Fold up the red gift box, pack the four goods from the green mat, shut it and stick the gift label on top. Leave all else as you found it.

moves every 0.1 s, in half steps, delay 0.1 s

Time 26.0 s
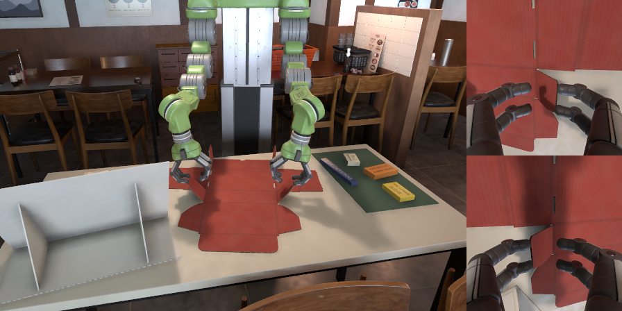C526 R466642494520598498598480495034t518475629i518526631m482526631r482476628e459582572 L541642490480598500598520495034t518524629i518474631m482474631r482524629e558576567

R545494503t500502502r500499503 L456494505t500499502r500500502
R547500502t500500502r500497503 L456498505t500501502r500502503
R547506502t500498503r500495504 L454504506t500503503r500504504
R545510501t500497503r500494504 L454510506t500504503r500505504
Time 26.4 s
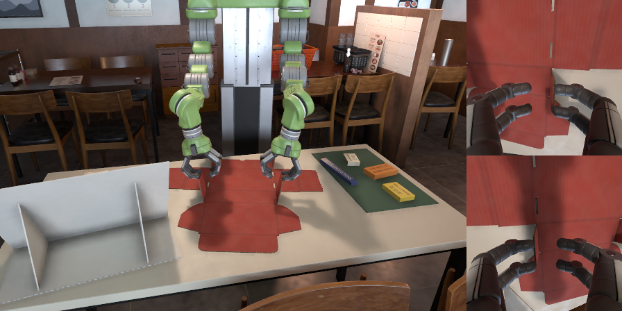C526 R475638494520598498598480495030t518479628i518526631m482526631r482480628e463582572 L533638491480598500598520495031t518521628i518474631m482474631r482521628e554575567

R543516501502500498500t500496504r500492505 L454516506t500505504r500506504
R543522501t500494504r500491505 L456522505501500504500t500506504r500507504
R535532502501500496500t500493504r500490505 L465534506t500507504r500508504
R528536499t500495502r500496501 L474538504t500505502r500505502
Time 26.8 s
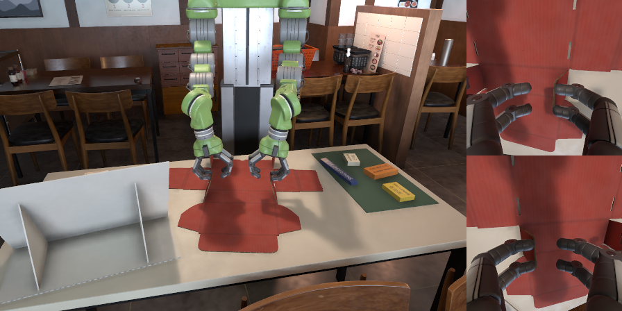C526 R484640493521598499598479495033t518477631i518526631m482526631r482475631e467582571 L523640491479598500598521495034t518523631i518474631m482474631r482523630e550575567

R517536503r500501498 L485536505r500500499
R509540507498500498500r500503498 L491538506498500502500
R499538506 L501538506
R492536503t500500499 L509536503500500502500t500499499r500499499
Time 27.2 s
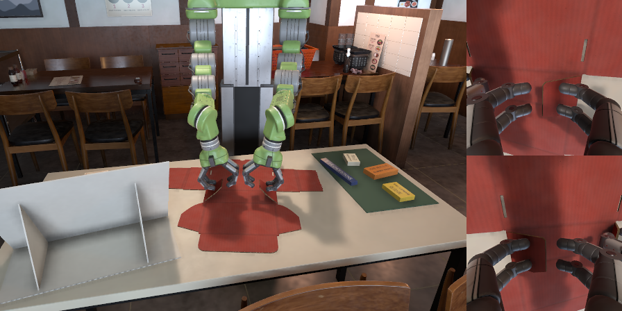C526 R488649493522597499597478495037t518472632i518526631m482526631r482473631e469584571 L519649491478597501597522495039t518528632i518474631m482474631r482527631e548578567

R492528501500500498500t500501499 L511530502
R492516503 L509516503t500499499
R477474506e498502498 L523474504e511496506
R457432509498500502500 L541430505498500498500
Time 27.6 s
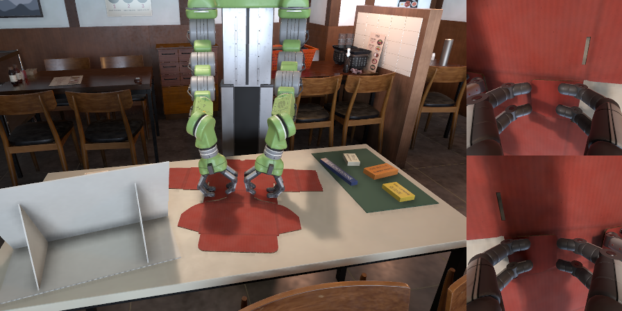C526 R487655493523597499597477495036t518474631i518526631m482526631r482474630e468584571 L521655491477597502597523495037t518526631i518474631m482474631r482526630e549579566

R447406511499500504500 L552406507
R444410518t500501500 L559410512499500496500t500499500
R434440531 L571440526
R421480548502500502500 L584480541
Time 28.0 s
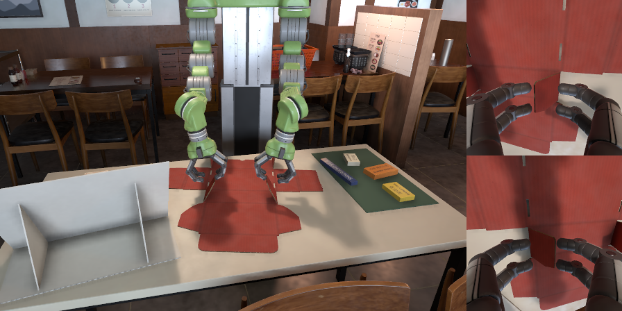C526 R477639495522598498598478495036t518473631i518526631m482526631r482474631e464585573 L531639492478598500598522495037t518527631i518474631m482474631r482526630e554578570

R409510564 L595512555
R405524571 L602526562502500500500
R402532578 L605534567
R403532575 L602532566
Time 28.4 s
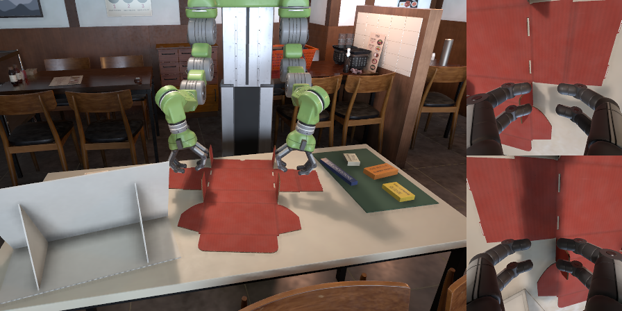C526 R459639507521598499598479495035t518474631i518526631m482526631r482474631e456592583 L550639502479598500598521495036t518526631i518474631m482474631r482526630e563584580

R410532570 L596530563
R421528562 L584528555
R444518542 L559520537
R469510523 L534512521
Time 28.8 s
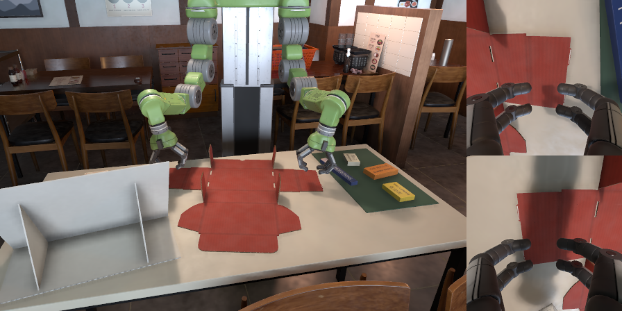C526 R440646521521598499598479495035t518474631i518526631m482526631r482474631e449598594 L570646515479598500598521495036t518526631i518474631m482474631r482526630e570590591

R488504510 L514504510
hold
hold
hold
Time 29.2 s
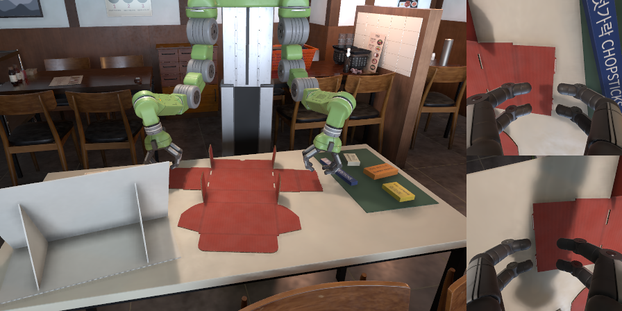C526 R436647524521598499598479495035t518474631i518526631m482526631r482474631e448599596 L574647517479598501598521495036t518526631i518474631m482474631r482526630e572591593

R502528502e502520500 L499528504e500520498
R505554503 L495556505
R507552503 L493552505
R508526501 L490526502
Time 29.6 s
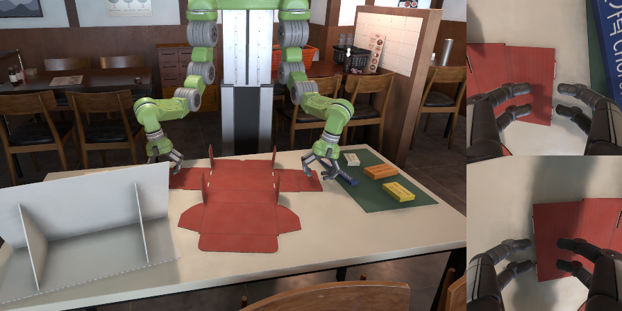C526 R436654524521598500598479495035t518474631i518526631m482526631r482474631e449603597 L573655518479598501598521495036t518526631i518474631m482474631r482526630e571595593

R511512502 L489512504
R512502502 L487502504
R515502504 L486500502t500501500
R514500502t500499500 L488500500
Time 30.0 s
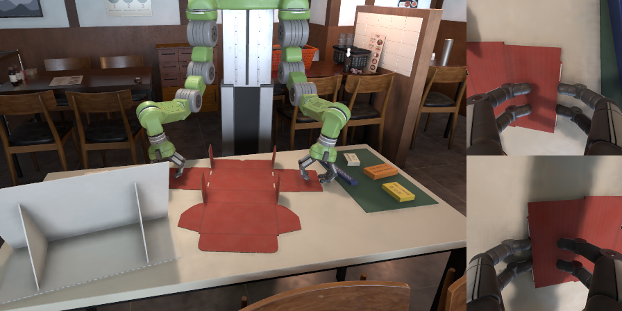C526 R438657524521598499598479495035t518474631i518526631m482526631r482474631e450604597 L571657518479598501598521495036t518526631i518474631m482474631r482526630e570597594

R512494502 L490494502
R511488502t500502499 L492486501t500498500
R508476501t500504499r500503499 L492476501r500497500
R511468502t500505498r500504499 L489468504t500495499r500496499
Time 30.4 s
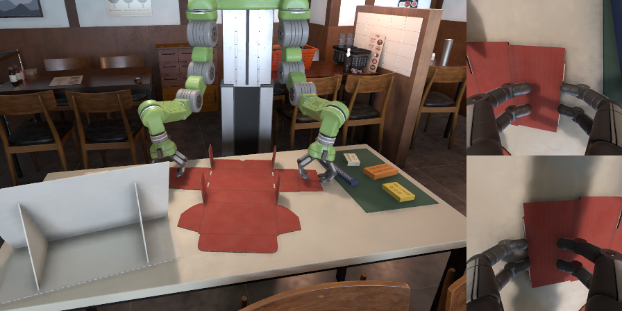C526 R440655524520598499598480495039t518470632i518526631m482526631r482471632e450604598 L570655517480598500598520495040t518530632i518474631m482474631r482529631e570596594

R517462503t500506498r500505498 L483462505t500494499r500494499
R525458502t500507498r500506498 L477458506t500493498
R535458500t500508498r500507498 L466458506t500492498r500493498
R543464501t500509498 L458464505t500491498r500492498
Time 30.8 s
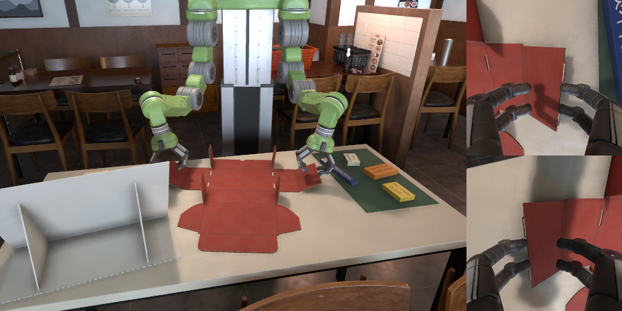C526 R442647524520598499598480495039t518470631i518526631m482526631r482471631e451602597 L568647518480598500598520495040t518530632i518474631m482474631r482529632e569594594

R551472502t500509498r500507498 L450474504t500491498r500492498
R547486500t500508498r500506499 L454486504t500492498r500493498
R503502504 L498502502t500494499
R454516504t500503501r500501502 L547516500r500499501
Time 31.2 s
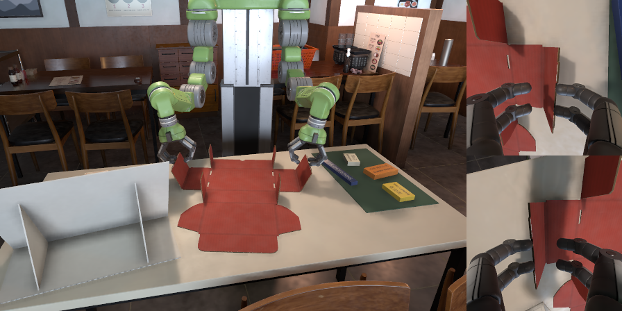C526 R449640523520598499598480495032t518478628i518526631m482526631r482478627e454599596 L560640518480598500598520495032t518522628i518474631m482474631r482522628e566591594

R436530505t500500502r500499503 L565530499t500500501r500501502
R442532506t500496502r500498502 L559532500t500504502r500503502
R463526506t500495501r500497501 L539526504t500505502r500504502
R481514505t500496501r500497500 L521516505t500505501
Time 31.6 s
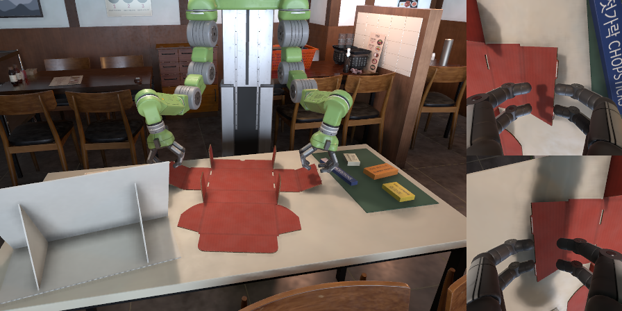C526 R437646524521598500598479495032t518477630i518526631m482526631r482477630e449600596 L572646517479598501598521495033t518522630i518474631m482474631r482523630e571593593

R492506503 L509508503r500502500
Lr500501500
hold
hold
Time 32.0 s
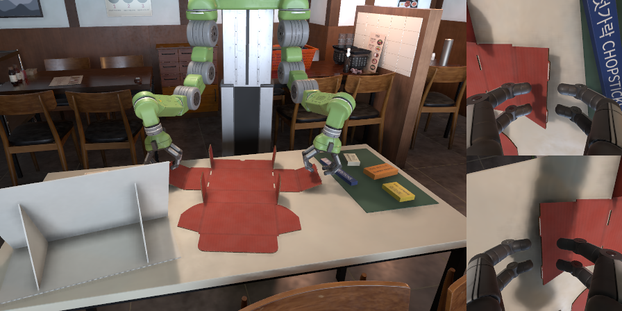C526 R436648524521598499598479495035t518475631i518526631m482526631r482474630e448601596 L574648518479598501598521495036t518526630i518474631m482474631r482525631e572593593

R500524502499500496500 L498522500501500504500
R504546499499500492500 L496544499501500508500
R510540498498500490500 L489540498500500510500
R518518499499500492500 L482518499499500508500
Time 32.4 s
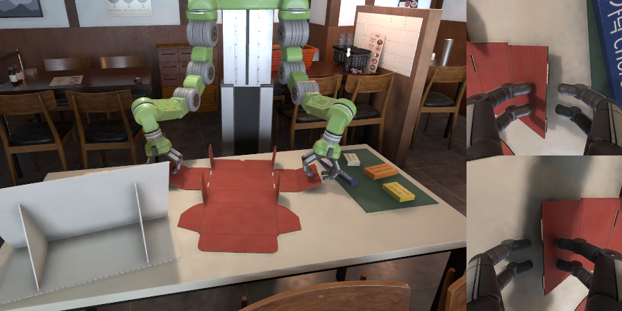C526 R437654524525597499597475495035t518475631i518526631m482526631r482474630e448602596 L573654517476597502597525495037t518526630i518474631m482474631r482526631e572595592

R533504503 L468504503
R549496502500500498500 L452494506
R553472501 L446472507
R555448499 L444448505498500502500
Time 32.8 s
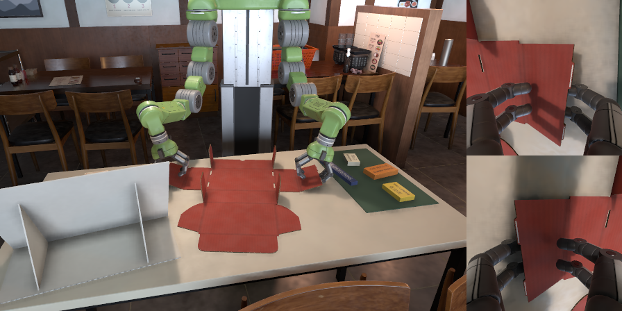C526 R444655523527596499596473495035t518475631i518526631m482526631r482474630e450604597 L565654517473596501596527495037t518526630i518474631m482474631r482526631e570597593

R559434498499500496500 L440434504499500506500
R569432498501500492500 L434432505501500508500
R575436497500500490500e511488494 L426436504502500510500e481476495
R583444498500500490500e521488490 L418446506502500510500e479482495
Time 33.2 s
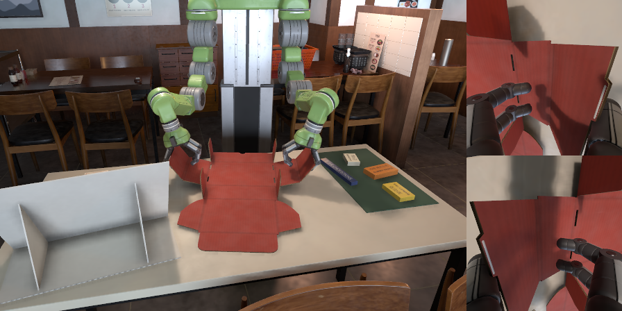C526 R457641523530595498595470495036t518474631i518526631m482526631r482473631e454602597 L552641518470595501595530496037t518527630i518474631m482474631r482528631e566594594

R587456497500500490500e525492492 L412458507502500510500t500499500r500498499e477492496
R591468499500500490500e525494494 L410468505500500510500t500498500r500498499e475498494
R593480498500500488500 L410480505500500512500r500498499e475500498
R587482497498500490500t500501499e515506493 L416482506500500510500e475502494
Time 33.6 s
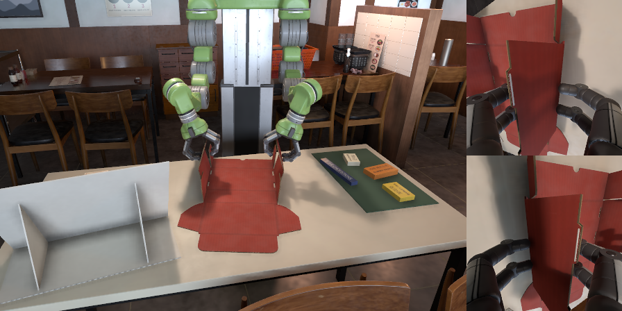C526 R476633522537593498593463495036t518473631i518526631m482526631r482474630e459600596 L533633519463593501593537496037t518527631i518474631m482474631r482526630e561592593

R553456499500500498500e518484487 L448456505500500502500t500498500r500500501
R510426500499500504500t500501499 L490424502499500496500
R472418503500500510500 L527418502498500490500r500501500
R452432506502500512500t500500501 L547432502500500488500
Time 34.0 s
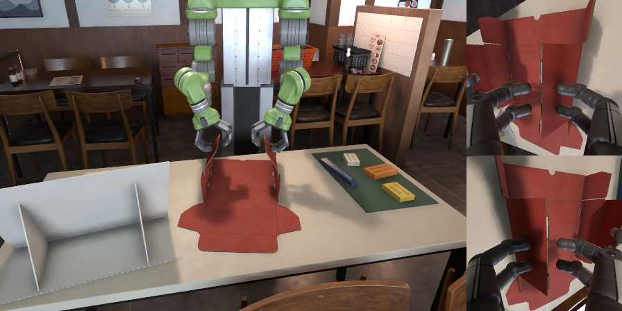C526 R484622521537593498593463495035t518474630i518526631m482526631r482474630e463597594 L526622519463593501593537496035t518525631i518474631m482474631r482526631e557587592

R458452505502500510500 L541452501500500490500
R476474504501500506500 L524474500501500494500
R490488502 L510490500t500501500
hold
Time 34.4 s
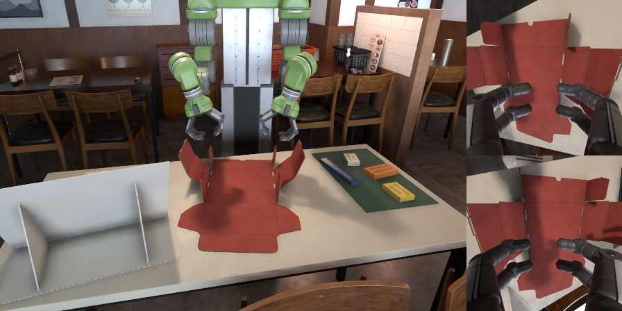C526 R477614522531595498595469495035t518474631i518526631m482526631r482474630e461585594 L533614519469595501595531496035t518525631i518474631m482474631r482526630e559580591

hold
hold
hold
hold
R504514538486502515500t500505500i500495500m500495500r500505500 L470510503498500486500
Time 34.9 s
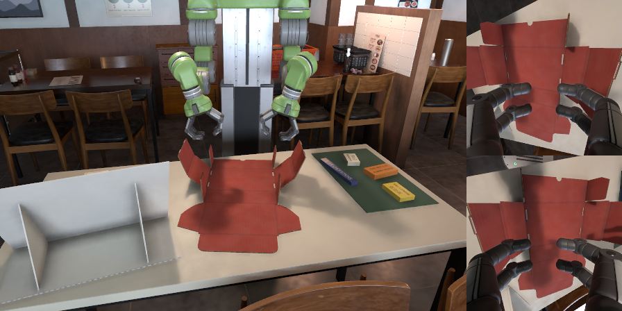C526 R477614522531595499595469495035t518474631i518526631m482526631r482474630e461584594 L533614519469595501595531496036t518526631i518474631m482474631r482526630e559579591

R506526572472502527500 L438520506498500474500
R507530590467504532500t500500499i500499500m500499500r500501500 L424524509499500470500
R505528586467504532500t500503498i500495498m500495498r500505498 L429528510497500470500
R500534571468504524500t500499500i500498500m500498500r500502500 L444548505498500478500
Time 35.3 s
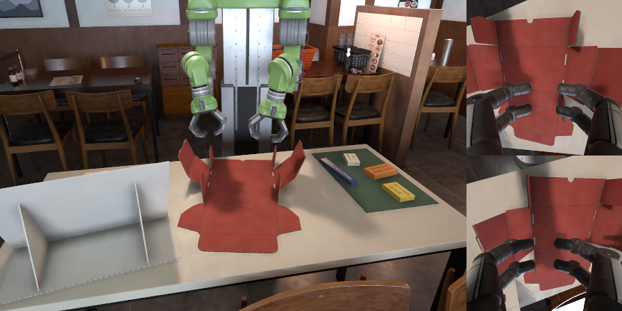C526 R477618532516597483598483497028t518478631i518522631m482522631r482478630e465596610 L523617519483599501598517496036t518526631i518474631m482474631r482526630e551580590

R495536556470502515500t500501500i500496499m500496499r500504499 L460566503498500486500
R494536546471502509500t500507497i500488495m500488495r500512495 L474580500498500490500
R493536540471502507500t500501500i500498500m500498500r500501500 L482586501499500494500
R492532536473502507500t500505499i500493498m500493498r500507498 L486582502499500496500
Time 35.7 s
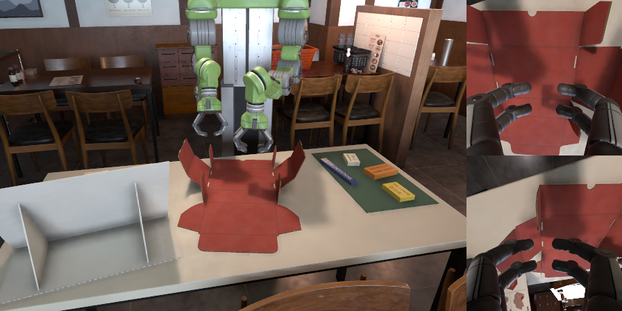C526 R476625544503592461600495497022t518479630i518517629m482517629r482482629e465610633 L514631520496600500600504495036t518526631i518474631m482474631r482526630e544585590

R491526532477502506500t500498502i500507503m500507503r500494503 L489572504497500496500
R494518523482500503500 L492550503497500496500
R498510514490500502500 L494526501
R499504506 L498510500
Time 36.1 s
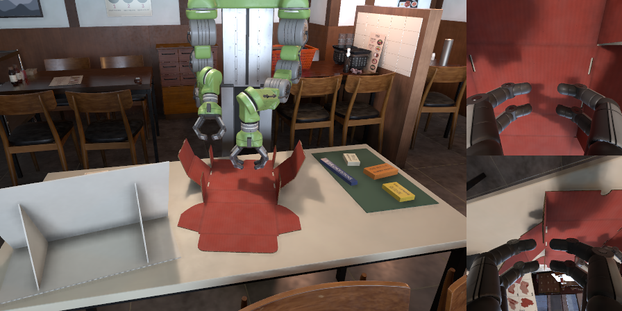C526 R474631550499584445600498496020t518481630i518517629m482517629r482483629e462616651 L511646520500600500600500495036t518526631i518474631m482474631r482526630e542592591

hold
R500500502500500500500
hold
hold
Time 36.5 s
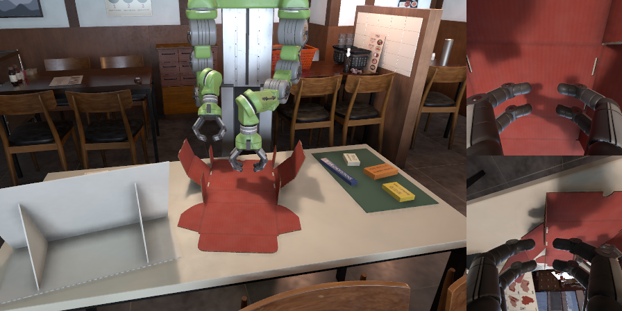C526 R474631551499583444600499496024t518480630i518520630m482520630r482480630e462616653 L511647520500600500600500495036t518526631i518474631m482474631r482526630e542593591

hold
R502524502t500501500i500499500m500499500r500501500 L500528502
R502546502t500503500i500498500m500498500r500502500 L500556502
R502544502i500498499m500498499 L502556502
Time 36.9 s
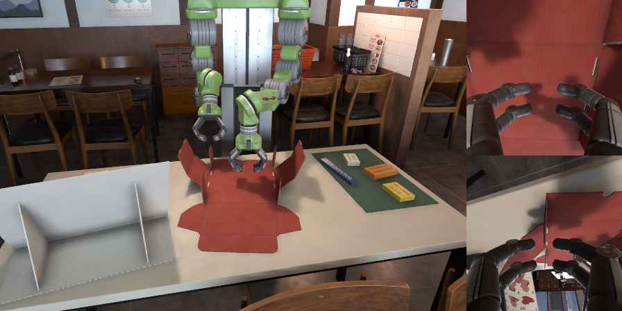C526 R474633551499583444600499496023t518480630i518520630m482520630r482481630e461616653 L511649520500600500600500495036t518526631i518474631m482474631r482526630e542593591

R500528502t500505498i500494498m500494498r500505498 L502534502
R500514502t500503500i500496500m500496500r500504500 L501520504
Rt500503501i500496501m500496501r500504501 L501514506
Rt500502501i500497501m500497501r500503501 L501514506
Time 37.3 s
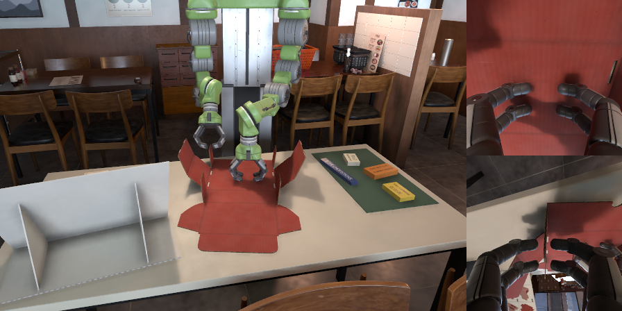C526 R474640551499583444600499496014t518485629i518516629m482516629r482485629e461617656 L511657520500600499600500495036t518526630i518474630m482474630r482526630e542597591

Rt500503501i500496501m500496501r500504501
Rt500503500i500496500m500496500r500505500 Lm500500501r500499501
Rt500504500i500495500m500495500r500505500
Rt500504500i500495500m500495500r500505500 Li500499502
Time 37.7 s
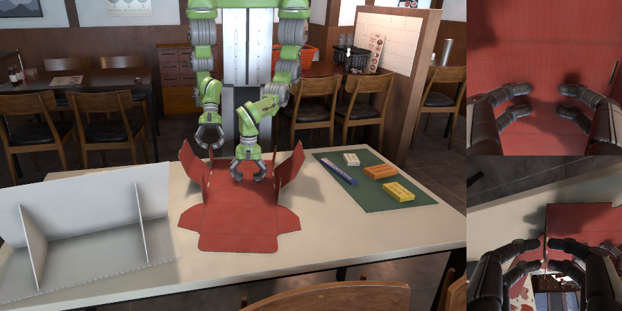C526 R474640551499583444600498496008t518488631i518512631m482512631r482489631e461617656 L511658520500600499600500495036t518526630i518474630m482474630r482527630e542597591

Rt500504500i500495500m500495500r500505500
Rt500504500i500495500m500495500r500505500 Lt500500501
Rt500501498i500497498m500498498r500503498 L503516508
R500498500t500504496i500492495m500493495r500507495 L503522508
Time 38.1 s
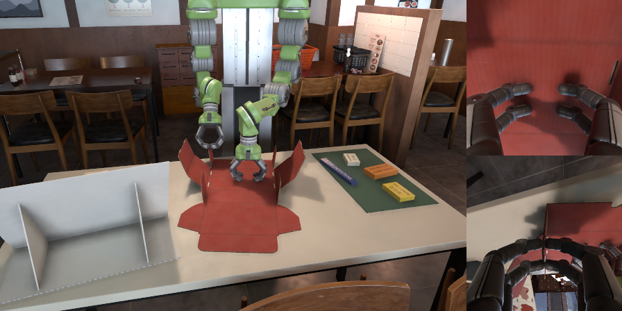C526 R474640551499583444600498496000t519492632i518508631m482507631r482494631e461617656 L511657520500600499600500495036t518526630i518474630m482474630r482526630e542597591

Rt500508493i500487490m500488491r500512491 L504526510t500500502m500499502r500499502
L502532510i500499503
R501494496t500509494i500486491m500487492r500513492 L502534510t500499502
R500490490 Li500498503
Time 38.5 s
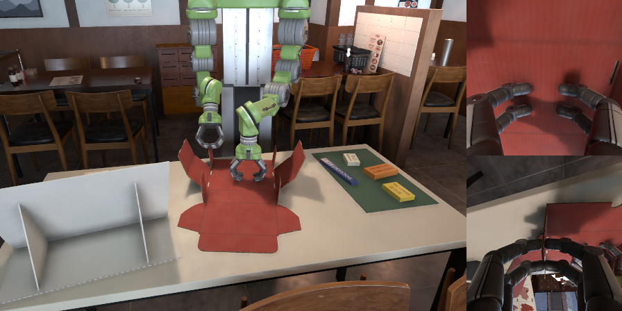C526 R474640551499583444600498496000t519492630i518507631m482506629r482494629e461617656 L511658520499600498600500496036t518526630i518474630m482474630r482526630e542597591

R500486478
R501484467i500485490
R501484459 Lt500499503i500498504
R502486449
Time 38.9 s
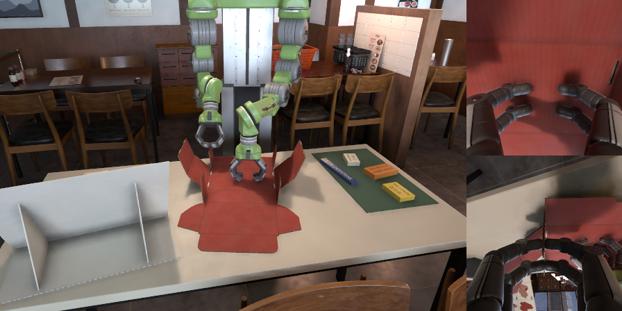C526 R475637547499583444600498496000t519492630i518507630m482506629r482495630e462617651 L511658520500600498600500495036t518526630i518474630m482474630r482526630e542597591

R500492441
R499500437
R499510437
R498520440t500509495i500487493 Li500497504m500498502r500500502
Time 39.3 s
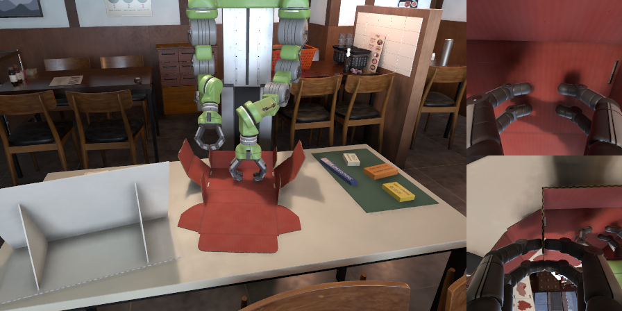C526 R475635536499583444600498496000t519492630i518506629m482506629r482495630e464617640 L511657520499600498600500496036t518526630i518474630m482474631r482526631e542597591

R497528444
R497536448
R497540456
R498542466
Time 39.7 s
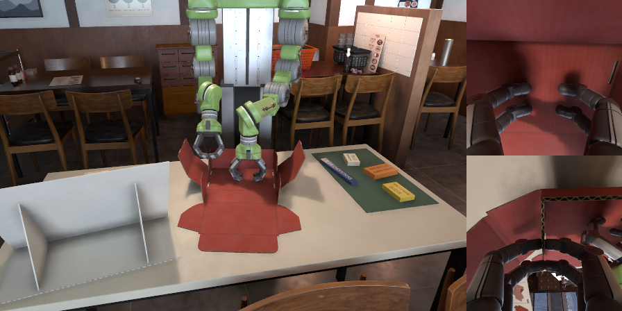C526 R475640525499583444600499496000t519492630i518506629m482506629r482495630e465618630 L511657520499600498600501496036t518526630i518474630m482474631r482526631e542597591

R498530478t500504498i500494497m500494497r500506497
R498516490t500499500i500499500m500499500r500501500
R500504498i500501500m500501500r500499500
R500498500t500498500i500502500m500502500r500498500
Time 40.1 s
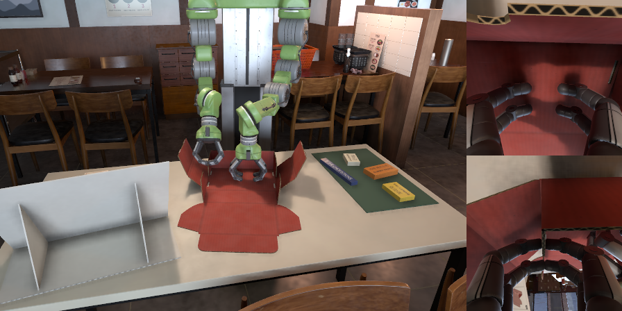C526 R474644521499583444600499496000t519491630i518507630m482507630r482494630e466618628 L511657520499600498600501496036t518526630i518474630m482474631r482526631e542597591

R500494500t500498500i500502500m500502500r500498500
R500494500t500497500i500503500m500503500r500497500 Li500496505
R497478482507498495500t500491500i500509500m500509500r500490500
R494450454518496489500t500491501i500511501m500511500r500488500
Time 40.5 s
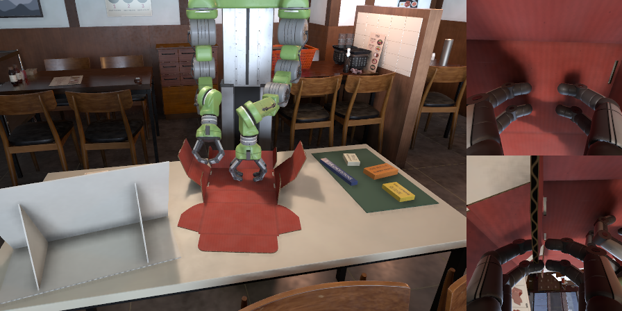C526 R474642522499583445600498496005t519488630i518510630m482509630r482491630e466618628 L511657520499600498600501496036t518526630i518474630m482474631r482526631e542597591

R491444424522494488500
R493466408523496494500t500497500
R491490398524498498500
R490502394522500498500 Li500495504m500497501r500501501
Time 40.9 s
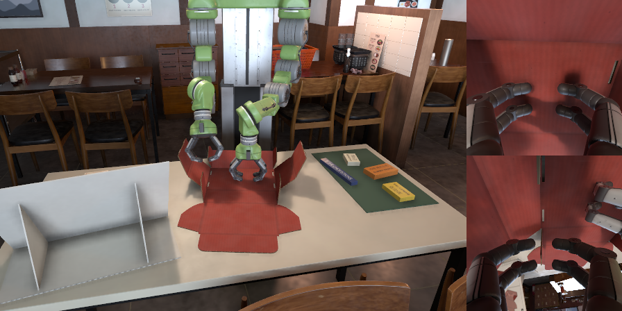C526 R473633506506591458600492498023t519480631i518519630m482519630r482481630e466610606 L511657520499600498600501496036t518526631i518474630m482474631r482526631e542597591

R489506398520500499500 Lt499500503
R490506406516500499500
R494504428512500500500
R497504456506502499500
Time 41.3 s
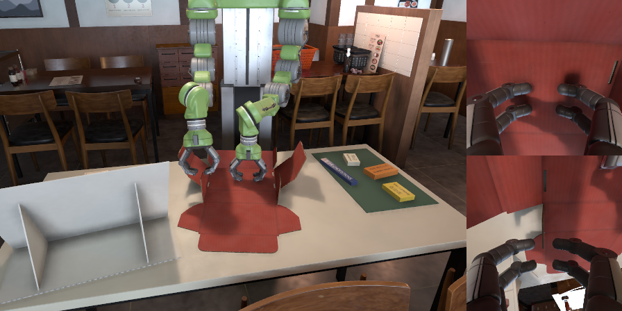C526 R471634486507596472600492498024t519480630i518520630m482520630r482480630e465594581 L511657520499600499600501496035t518526630i518474630m482474630r482526630e542597591

R497504480502502500500 Lt500500503r500501502
hold
Li500494505m500497502
R502502498
